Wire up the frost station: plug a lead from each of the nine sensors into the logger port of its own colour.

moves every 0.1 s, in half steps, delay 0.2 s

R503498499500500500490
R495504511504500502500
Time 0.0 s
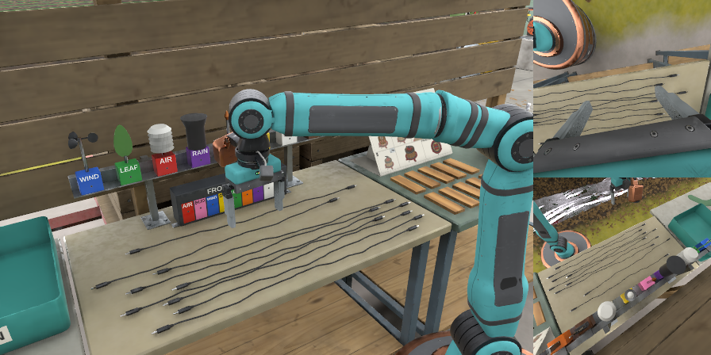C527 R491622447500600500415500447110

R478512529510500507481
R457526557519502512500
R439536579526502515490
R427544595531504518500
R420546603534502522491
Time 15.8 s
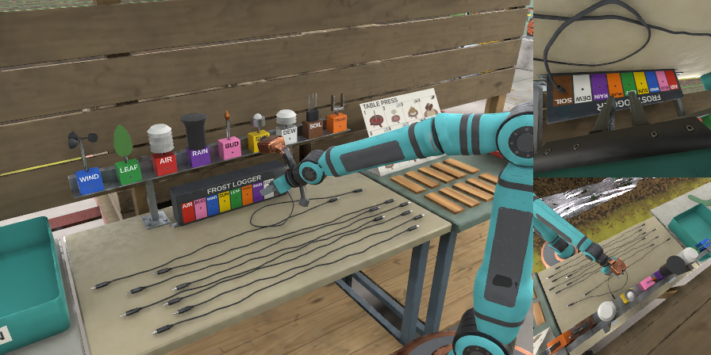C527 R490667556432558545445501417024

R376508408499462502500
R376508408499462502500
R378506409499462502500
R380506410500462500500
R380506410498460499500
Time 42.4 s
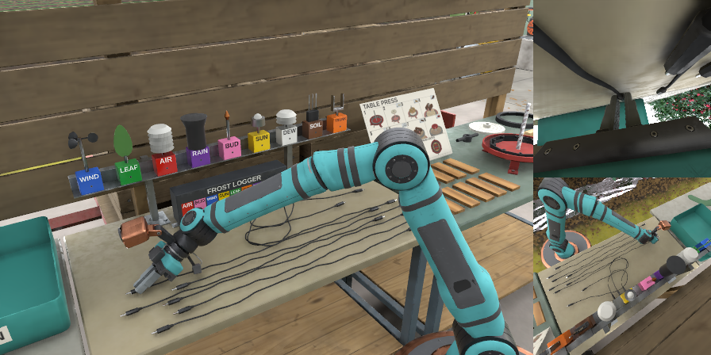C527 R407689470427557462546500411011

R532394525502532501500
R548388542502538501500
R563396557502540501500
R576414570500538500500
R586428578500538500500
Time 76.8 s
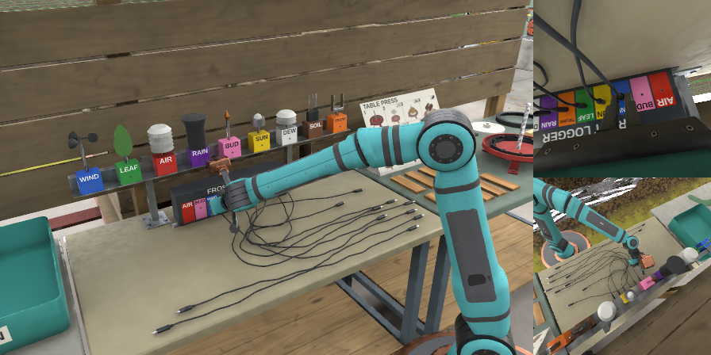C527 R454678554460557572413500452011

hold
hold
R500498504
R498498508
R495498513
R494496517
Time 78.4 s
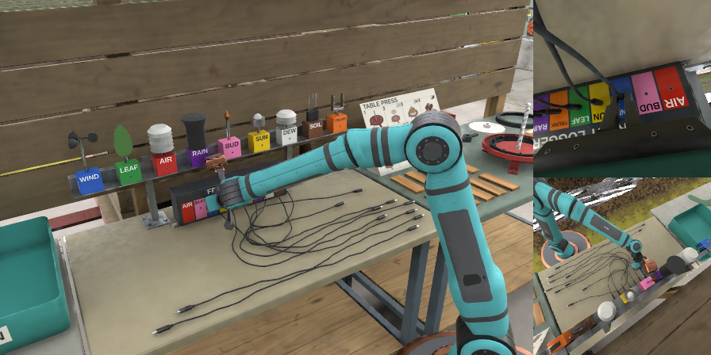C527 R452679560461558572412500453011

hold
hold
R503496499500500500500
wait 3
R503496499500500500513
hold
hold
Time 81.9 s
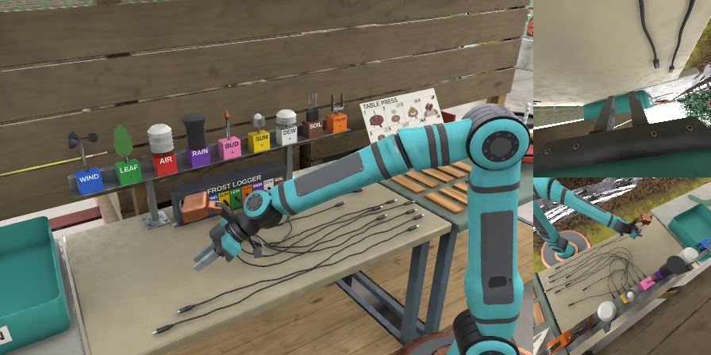C527 R448674468422559479527501404024

R494508416496468503500
R496504442497476501500
R498500468
hold
hold
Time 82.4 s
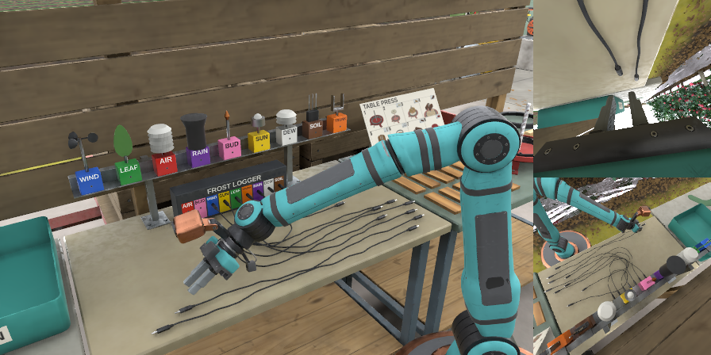C527 R446676451428558462547500412024

R503498499
hold
R501504498
R497522496
R493542496
R489556495500502500500
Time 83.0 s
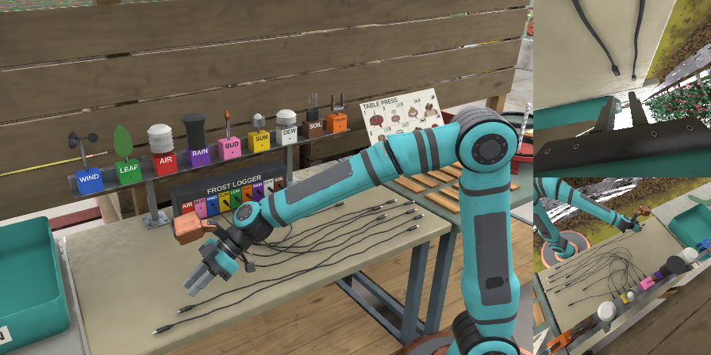C527 R446677451428558461548500412024

R489556495
R496548495
R499534497
R503518499
hold
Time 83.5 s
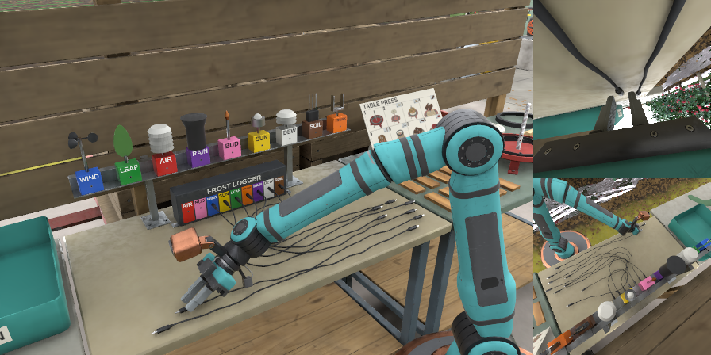C527 R443688450428558461547500412024

hold
hold
R502498501500500500477
hold
hold
hold
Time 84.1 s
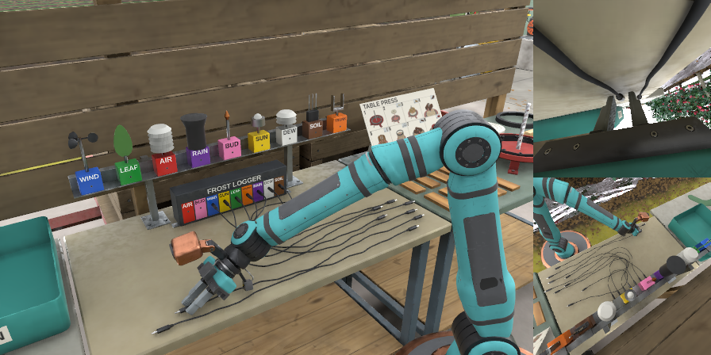C527 R443689450428558461547500412011

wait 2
R504480502501508498500
R506460505503516495500
R509436509505524491500
R511426517505530489500
R510426528505536489500
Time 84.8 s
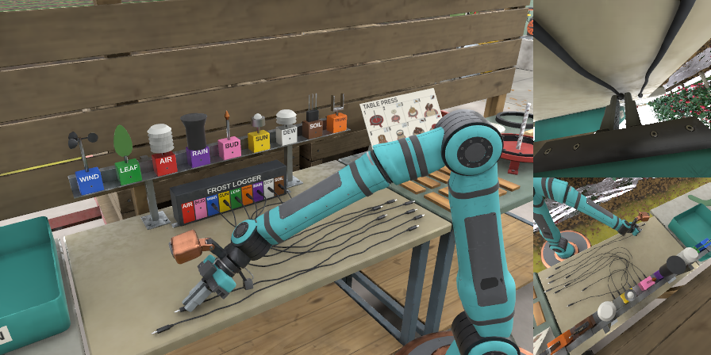C527 R444686451427559466542499409011

R509432543503538490500
R509444561502542492500
R511456580501544494500
R513472598502548496500
R512482612501548498500
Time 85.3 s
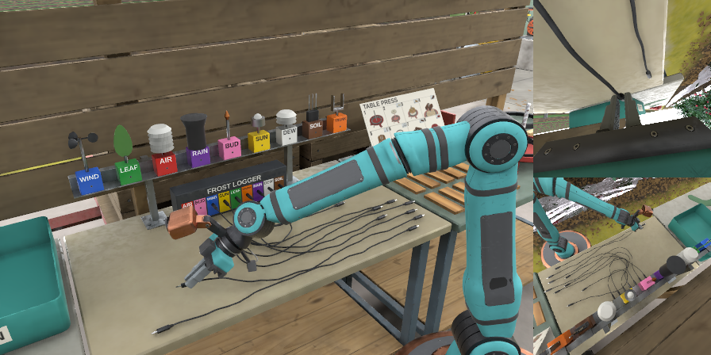C527 R446673459426566487517499401011

R511492623501548498500
R514494626501548498500
R515496629503550499500
R516496627502550501500
R516496627502550501500
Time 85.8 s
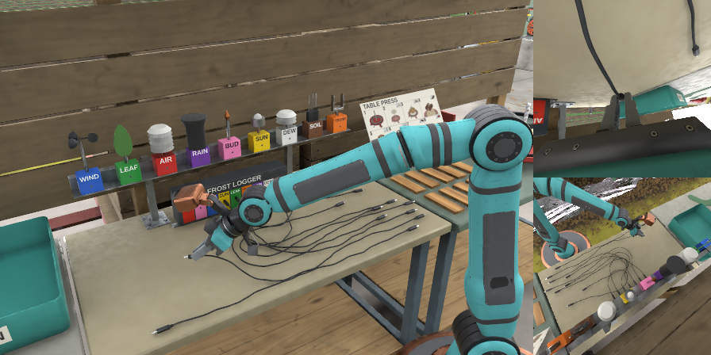C527 R447670484427567513482499402011

R516498627500548500500
R516498627501548498500
R516498627503550499500
R513500624504550502500
R508506621504548502500
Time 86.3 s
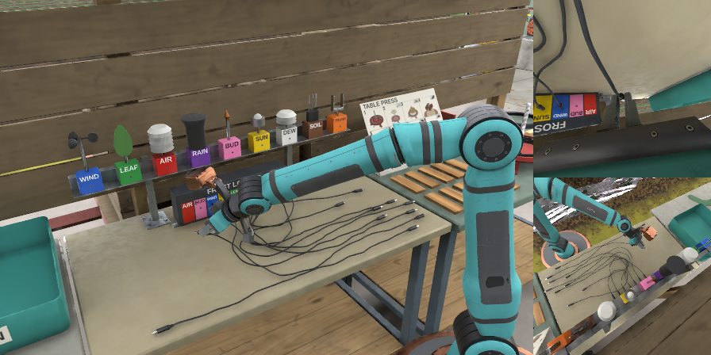C527 R450669511436567537449499414011

R498516614504546505500
R489524609508544506500
R480532600512540508500
R473536592512536506500
R475534575512530506500
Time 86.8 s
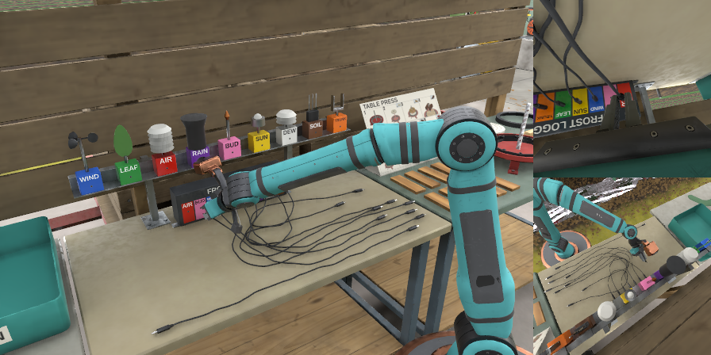C527 R449672536450564559423499436011

R480528557509524505500
R490514533507514504500
hold
hold
hold
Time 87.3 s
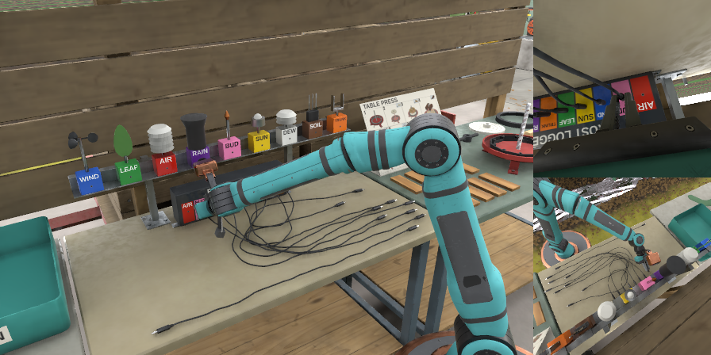C527 R445678549460558571413500452011

hold
R499498502
R498498508
R495498513
R494496517
R490496520
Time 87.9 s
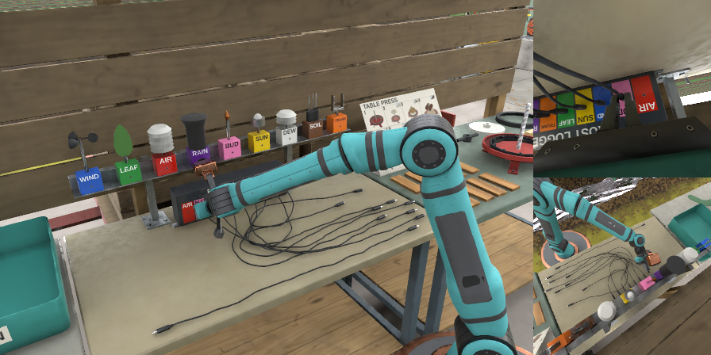C527 R444679550460557572412500452011

R490498524
R486500527
R487500525
R489502521
hold
